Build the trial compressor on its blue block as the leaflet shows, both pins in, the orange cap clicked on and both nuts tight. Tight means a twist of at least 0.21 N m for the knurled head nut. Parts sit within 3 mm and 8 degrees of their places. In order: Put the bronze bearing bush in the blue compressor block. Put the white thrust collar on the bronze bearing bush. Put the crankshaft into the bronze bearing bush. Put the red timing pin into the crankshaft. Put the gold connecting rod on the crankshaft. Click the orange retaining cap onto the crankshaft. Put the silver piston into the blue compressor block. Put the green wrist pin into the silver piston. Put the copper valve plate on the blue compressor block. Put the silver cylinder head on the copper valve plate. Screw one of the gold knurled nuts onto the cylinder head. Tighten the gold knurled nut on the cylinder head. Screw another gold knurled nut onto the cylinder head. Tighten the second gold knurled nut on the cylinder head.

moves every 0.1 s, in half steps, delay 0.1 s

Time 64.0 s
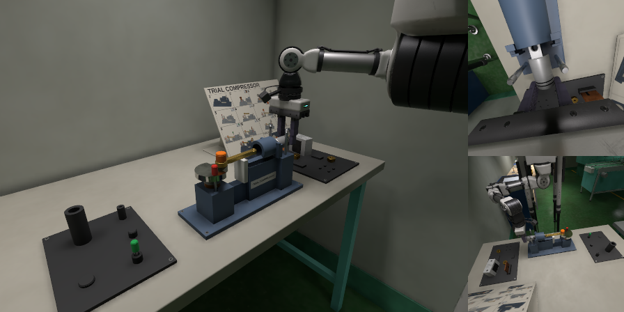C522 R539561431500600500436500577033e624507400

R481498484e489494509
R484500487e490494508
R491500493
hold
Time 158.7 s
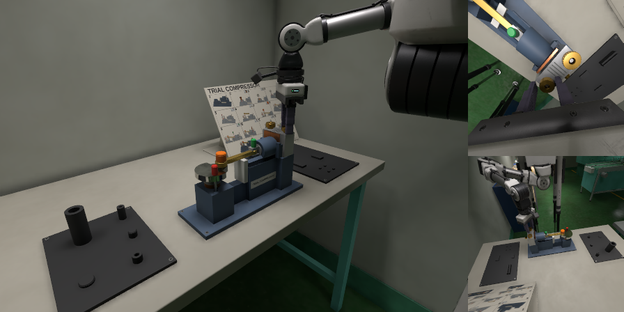C522 R537548418501600500495500600036e622474395

R500500500500408500500e509528505
R500502500498384501500
R500500500498382501500e507530506
R500500500500382500500
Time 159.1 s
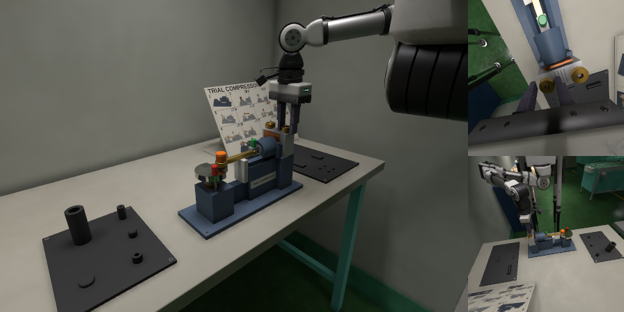C522 R537548418500600500438500578036e623478396

R500500500500382500500
R500502500499382498500e503528507
R501500502500382500500
R500500500500382500500e502522504
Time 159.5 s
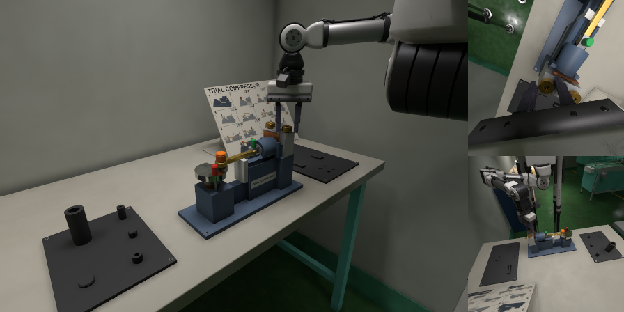C522 R537548418500600500400500507036e624485397

R500500500500382500500
R500500500499382498500e498518505
R500500500500382500500
R500500500500382500500e502522504
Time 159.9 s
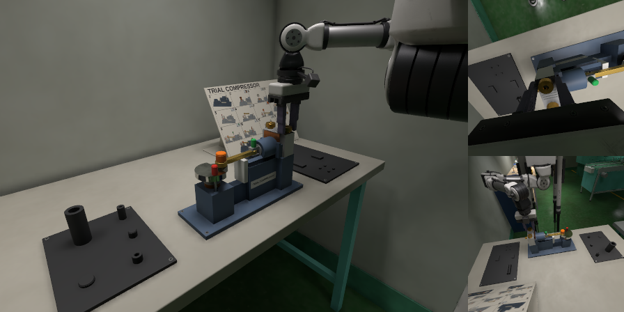C522 R537548418500600500428500431036e625490398

R500500500500382500500
R500500500499382498500e498516505
R500502500500382500500
R500500500500382500500e501518502
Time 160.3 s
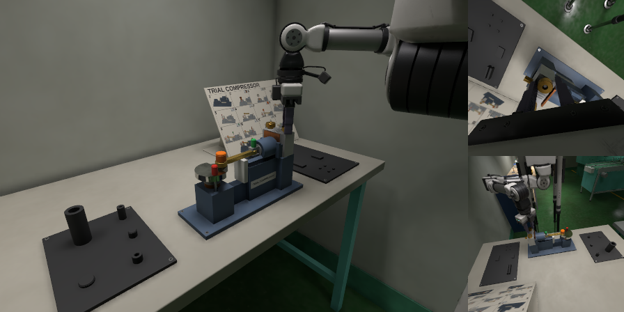C522 R537548418500600499503499400036e625494399

R500500500500382500500
R500500500500382500500e499516503
R500500500500382500500
R500500500500382500500e498512501
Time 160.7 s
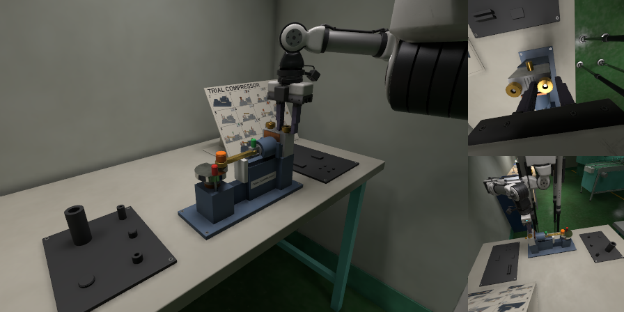C522 R537548418500600499576500435036e624499399

R500500500502382499500
R500500500502382499500e499512503
R500498500500382500500
R500502500499382498500
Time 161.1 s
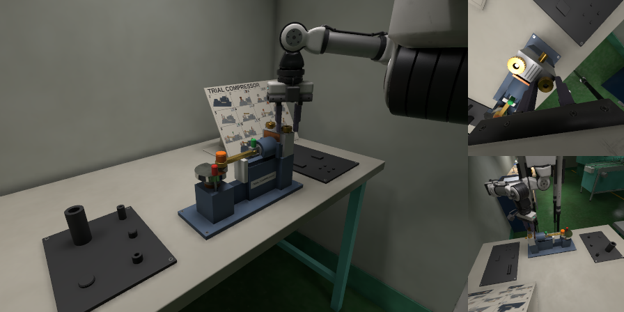C522 R537548418500600500599500512036e624502400

R500502500499382498500e501514502
R501500502500382500500
R500500500500390500500e500510500
R500500500500430500500
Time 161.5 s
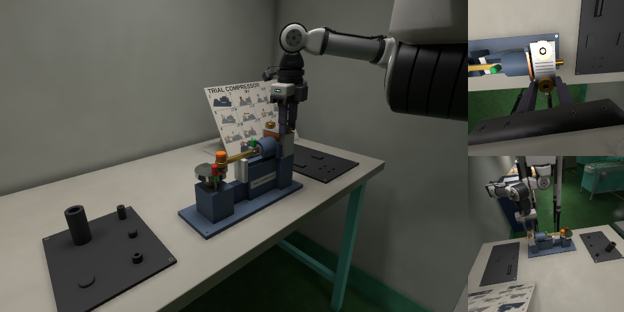C522 R537548418500600500558500582036e624504400

R500500500500472500500
hold
R500500500500500500476
hold
hold
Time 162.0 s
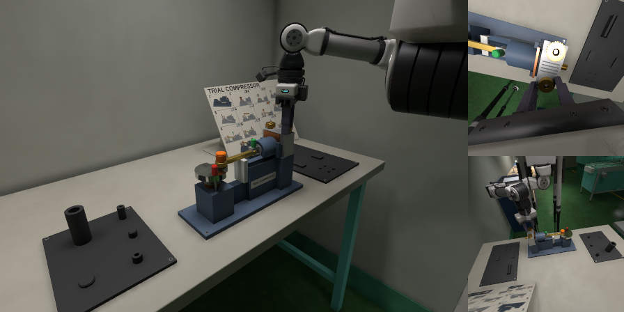C522 R537548418500600500539500592036e624505400

hold
hold
hold
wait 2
R499500498500546500500
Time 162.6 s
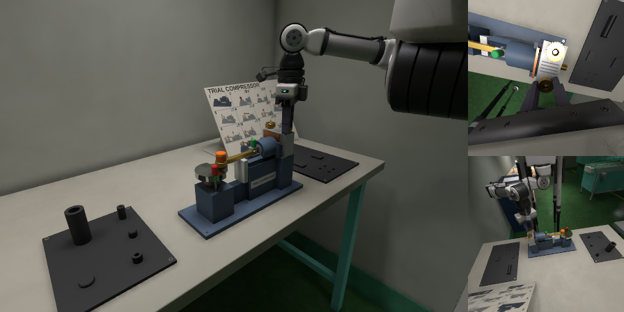C522 R537548419500600500539500592027e624505400

R499500498500592500500
R499500498500616500500
R499500498500618500500e504480498
R499500498501618502500
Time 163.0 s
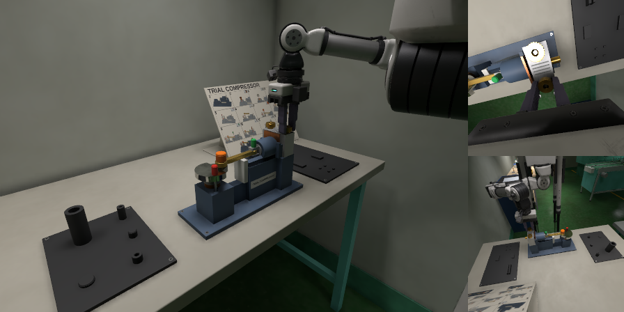C522 R537548418500600500585500553027e623505400

R500498500501618502500
R500498500500618500500
R502498499500618500500e501474497
R502498499500618500500
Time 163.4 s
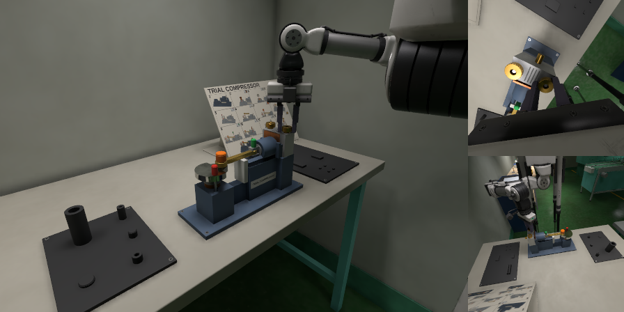C522 R537548418500600500596500473027e624502400

R502498499500618500500e507476495
R502498499500618500500
R502498499500620500500e503480497
R502498499500620500500
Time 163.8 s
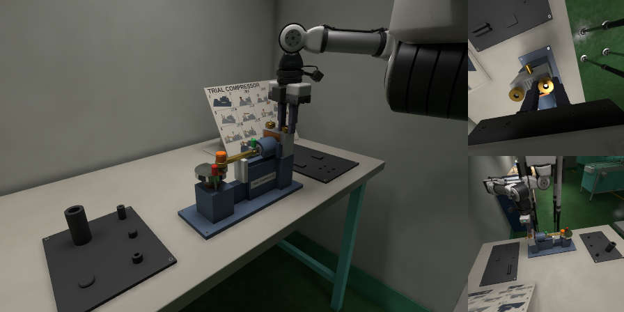C522 R536548419500600500545500411027e624498399

R501498497500620500500e500474496
R501500497500618500500
R501500497500618500500
R501500497501620502500e502478495
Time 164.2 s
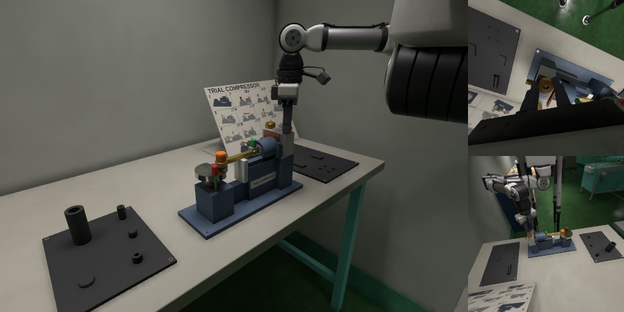C522 R537548419501600500465500406028e624493399

R499500498501620502500
R499500498500620500500e500470496
R499500498500620500500
R500500500500618500500
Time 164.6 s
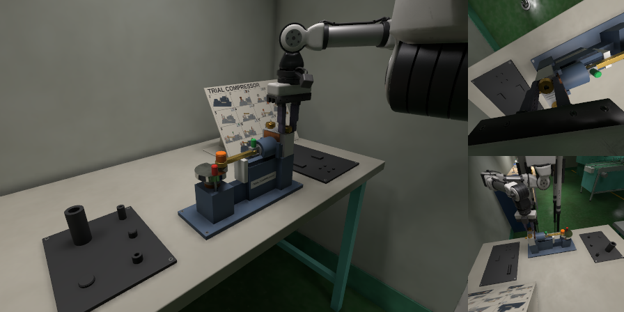C522 R537548418500600500407500464028e625489398

R500500500500618500500e498472494
R500500500500620500500
R500498500502620499500
R501498502502620499500e495466493
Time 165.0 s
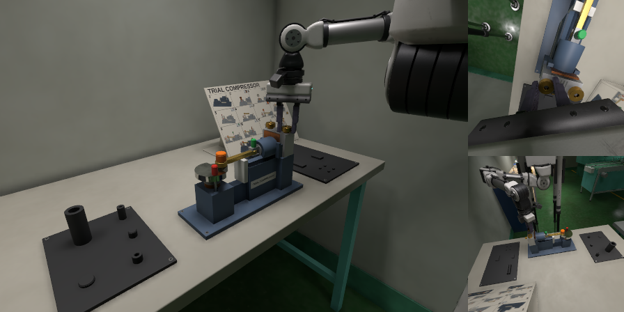C522 R536548418500600500410500544028e624484397

R503500501500620500500
R502500499500620500500
R502500499500612500500e494466492
R501500497500572500500
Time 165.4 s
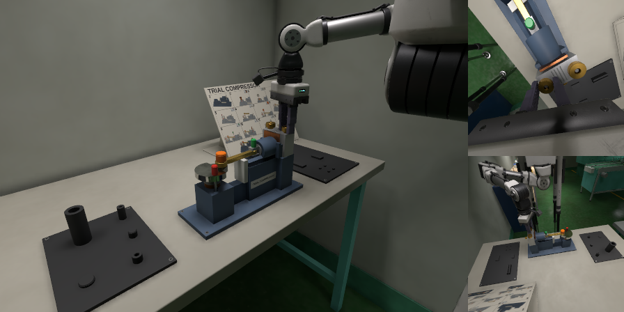C522 R536548419500600500472500596028e623478396

R501500497500530500500
hold
hold
R501500497500500500513
hold
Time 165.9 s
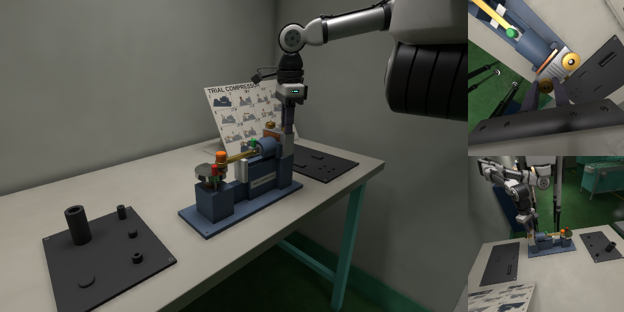C522 R537548419500600500494500600027e622474395

hold
hold
R500494500
R500476500
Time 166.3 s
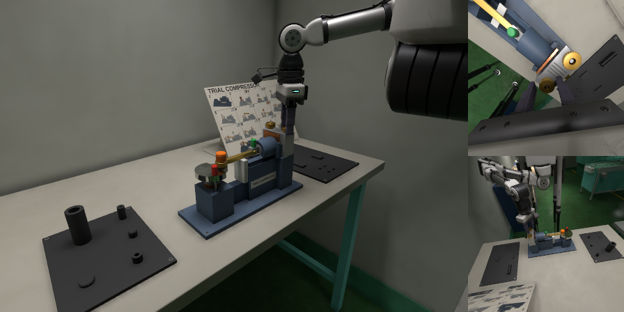C522 R537548418500600500494500600040e623474395

R502452499500500500510
R505424496
R509404490500500500528
R516400481
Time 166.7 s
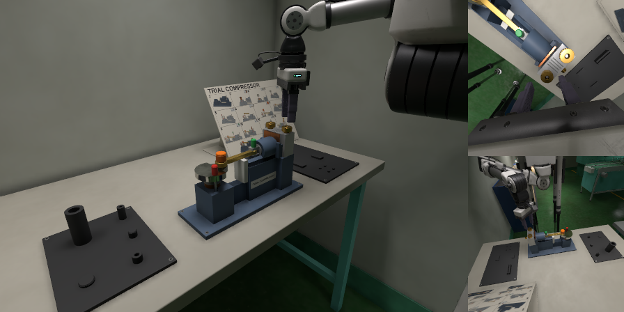C522 R537537418500600500494500600057e623471393

R522410474499500498526e519494477
R521432476e516506487
R513456484
R507478491
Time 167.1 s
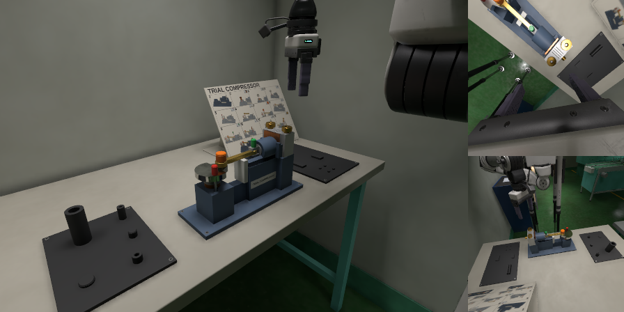C522 R541520413500600500494500600090e627468388

R503492497
hold
hold
hold
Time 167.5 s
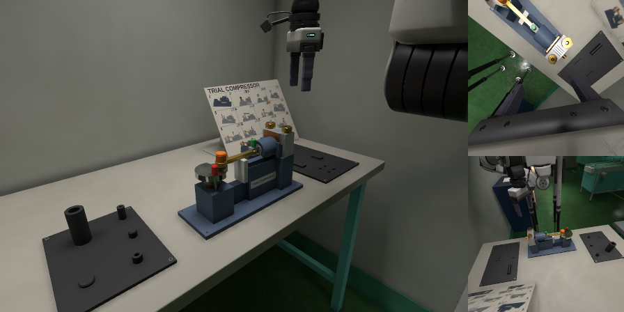C522 R541518413500600500494500600090e627468387

hold
hold
hold
hold
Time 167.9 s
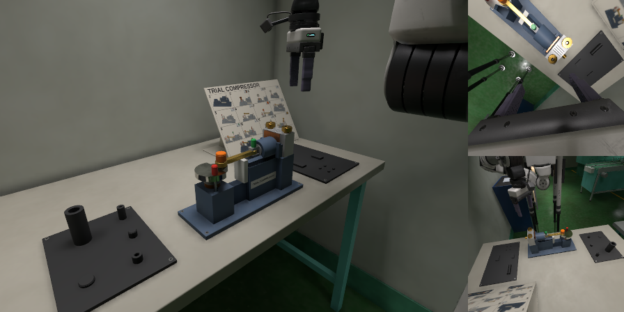C522 R541518413500600500494500600090e627468387

hold
hold
hold
hold
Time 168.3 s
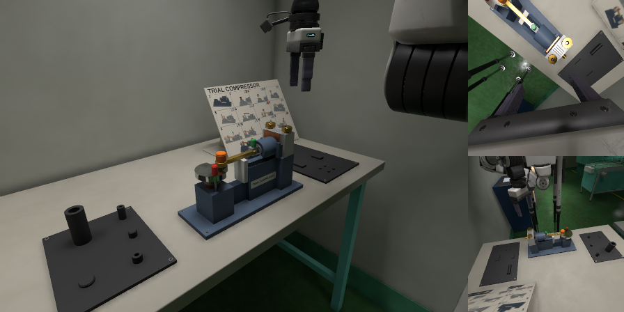C522 R541518413500600500494500600090e627468387

done
